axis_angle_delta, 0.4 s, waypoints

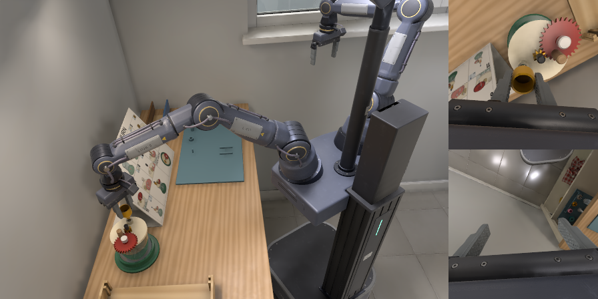R 381 -230 338, 0 0 -100, 0 100 0, 110. L 173 779 188, 0 0 -100, -37 93 0, 34. Base. Camera -600 794 1001, 68 -34 -65, -50 -86 -7

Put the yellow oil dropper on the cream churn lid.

right position: 0.0 0.0 0.0
left position: -0.1 -0.1 -0.7; gripper: 2.4
base: 0.0 0.0 0.0
